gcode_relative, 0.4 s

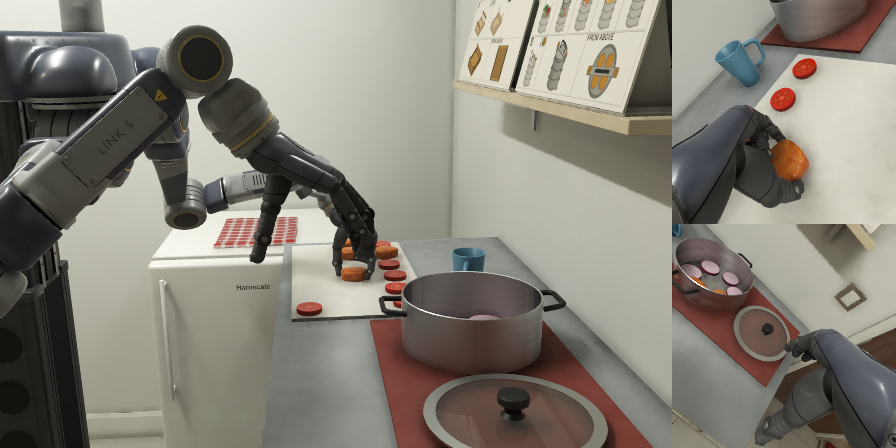R 358 -332 272, 0 0 -100, 99 17 0, 96, tips 15 -12 123, 21 106 124, 4 106 125, -13 107 122, -28 104 102. L 450 312 25, -9 -15 -99, -86 50 0, 33, tips 15 -13 124, 15 -78 125, 6 -44 71, -10 -40 62, -21 -39 57. Base. Camera 358 -1072 490, 4 97 -25, 100 -5 -2

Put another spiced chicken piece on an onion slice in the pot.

T2 G91 G1 X1.5 Y-2.5 Z22.9 A0.0 B0.1 C0.5 S18.0
T2 M100 (middle) 0.0 0.0 -2.5
T2 M100 (ring) 0.1 -1.0 -1.8
T2 M100 (little) -0.3 -1.3 -2.4
